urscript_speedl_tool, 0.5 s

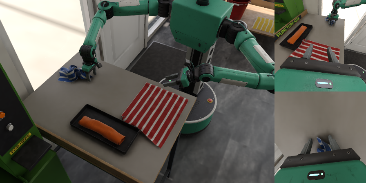R -299 1126 1137, 0 100 0, -44 0 -90, 58. L 156 917 888, -85 49 18, 28 14 95, 50. Base. Camera 1941, 0 75 66, 100 0 0

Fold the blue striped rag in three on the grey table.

speedl(in_tool([0.000, -0.001, 0.001, 0.00, 0.00, 0.00]), a=5) # right
rq_move(155) # right
speedl(in_tool([0.000, 0.000, 0.000, 0.00, 0.00, 0.00]), a=5) # left
rq_move(139) # left
set_base([0.000, 0.000, 0.000])
